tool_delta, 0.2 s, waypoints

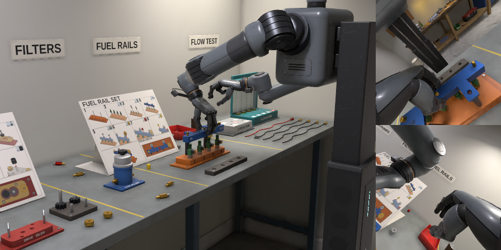R 122 319 2003, -56 79 26, -72 -62 33, 30, tips 17 23 124, 26 71 125, 6 70 125, -13 40 67. L 67 420 1826, -1 100 1, -79 -1 62, 22, tips 17 -28 124, 25 -67 124, 6 -66 124, -14 -43 56. Base. Camera 544, 0 21 98, 100 0 0

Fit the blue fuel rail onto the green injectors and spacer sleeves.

R500500500500500500501t500500500i500500500m500500500r500500500 L500500507499501501485t502475492i499511496m500514494r500500500 B500500500
